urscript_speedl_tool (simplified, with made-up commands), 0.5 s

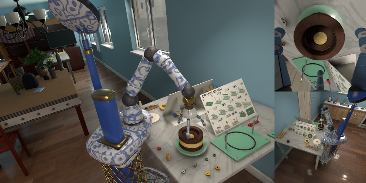R 221 720 929, 1 100 0, 38 0 92, 142, tips 0 -91 142, 78 45 142, -78 45 142. Base. Camera 876, -7 41 91, 99 16 0

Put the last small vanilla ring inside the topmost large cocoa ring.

speedl(in_tool([0.036, 0.085, -0.087, 0.01, 0.01, 0.08]), a=5)
rq_move(11)
set_thumb([0.000, 0.031, 0.010])
set_index([-0.027, -0.016, 0.008])
set_middle([0.027, -0.016, 0.009])
set_base([0.000, 0.000, 0.000])
